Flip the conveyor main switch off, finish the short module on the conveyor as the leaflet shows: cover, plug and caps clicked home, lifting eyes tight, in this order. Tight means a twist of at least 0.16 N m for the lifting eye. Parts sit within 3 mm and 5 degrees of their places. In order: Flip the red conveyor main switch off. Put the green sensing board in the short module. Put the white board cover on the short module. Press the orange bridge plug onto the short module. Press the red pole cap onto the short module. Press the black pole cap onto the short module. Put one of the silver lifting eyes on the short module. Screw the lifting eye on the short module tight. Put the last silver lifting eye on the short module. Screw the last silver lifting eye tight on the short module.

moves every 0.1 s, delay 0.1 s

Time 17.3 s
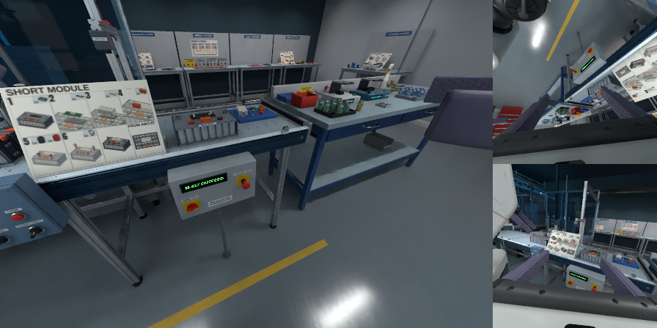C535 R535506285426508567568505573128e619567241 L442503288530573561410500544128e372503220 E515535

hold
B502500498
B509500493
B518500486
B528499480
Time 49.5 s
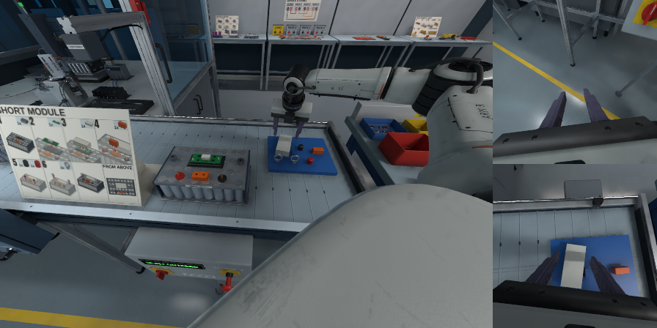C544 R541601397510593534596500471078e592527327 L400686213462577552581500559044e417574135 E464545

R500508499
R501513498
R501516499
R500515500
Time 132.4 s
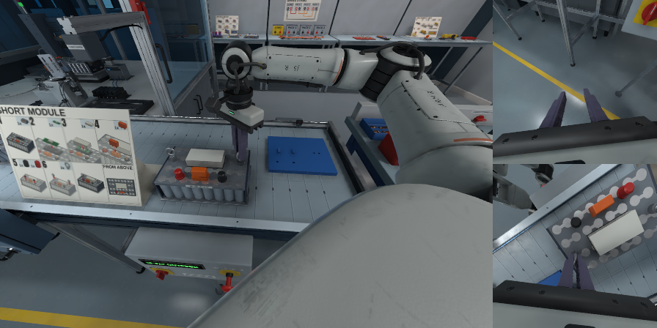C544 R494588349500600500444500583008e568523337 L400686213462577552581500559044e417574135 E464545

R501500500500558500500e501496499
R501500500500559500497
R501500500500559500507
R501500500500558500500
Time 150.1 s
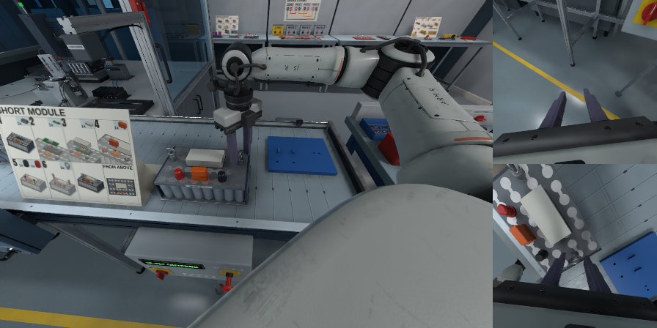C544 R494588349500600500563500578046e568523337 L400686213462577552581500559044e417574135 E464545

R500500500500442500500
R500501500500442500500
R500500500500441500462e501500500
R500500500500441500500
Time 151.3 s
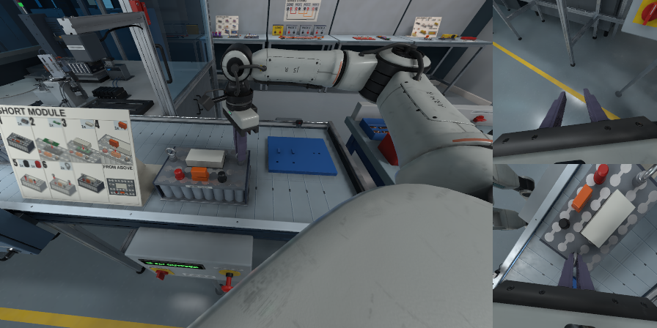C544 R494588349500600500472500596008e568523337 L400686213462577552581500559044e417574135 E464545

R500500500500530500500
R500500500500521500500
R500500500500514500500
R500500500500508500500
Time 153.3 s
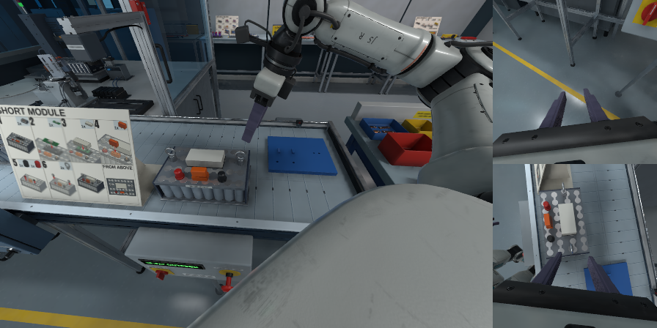C544 R503563349468594514537498593076e591523327 L400686213462577552581500559044e417574135 E464545

R518494500501503505500
R510498500
R503500500500500500500
hold
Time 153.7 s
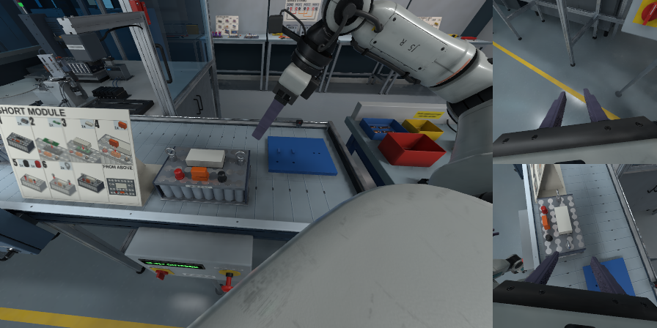C544 R509561349461590518541500591080e603528319 L400686213462577552581500559044e417574135 E464545

hold
hold
hold
hold
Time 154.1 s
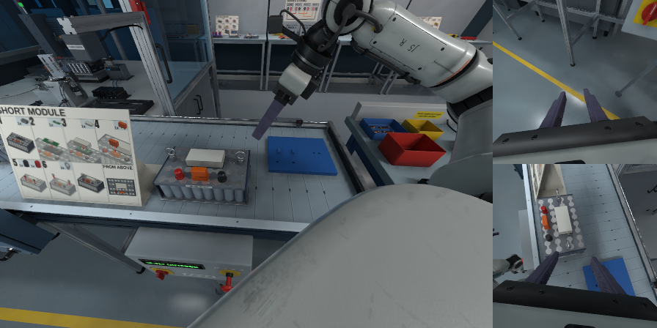C544 R509561349461591518541500591080e603528319 L400686213462577552581500559044e417574135 E464545

hold
hold
hold
hold
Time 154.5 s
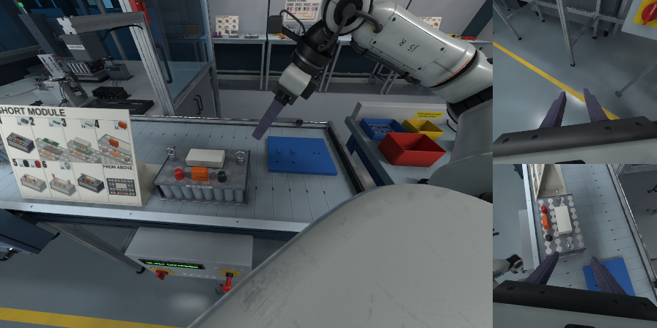C544 R509561349462591518541500591080e603528319 L400686213462577552581500559044e417574135 E464545

done
